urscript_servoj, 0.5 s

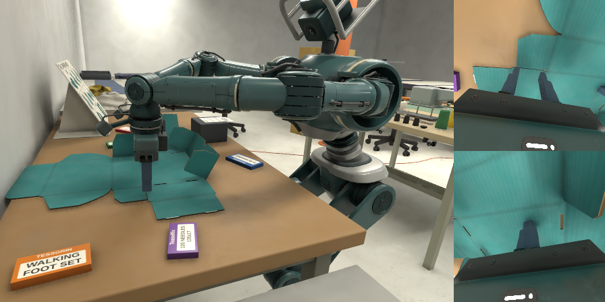R joints 100 11 -113 62 -63 71 -140, 567 -37 15, -1 17 -98, 6 -98 -17, 0. L joints 95 27 -97 63 -82 85 -147, 593 182 37, 2 -7 -100, -4 -100 7, 40. Torso joints 236. Base. Camera 619 817 319, -31 -90 -31, -95 31 4
servoj([1.7474, 0.1975, -1.9635, 1.0744, -1.1032, 1.2354, -2.4379]) # right
rq_move(255) # right
servoj([1.6524, 0.4730, -1.6886, 1.0940, -1.4253, 1.4776, -2.5671]) # left
rq_move(162) # left
set_torso([0.236])
set_base([0.000, 0.000, 0.0000])

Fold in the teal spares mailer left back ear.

servoj([1.7152, 0.1834, -1.9737, 1.0495, -1.1086, 1.2220, -2.4512]) # right
rq_move(254) # right
servoj([1.5863, 0.4079, -1.6857, 0.8727, -1.4167, 1.4687, -2.7501]) # left
set_torso([0.235])
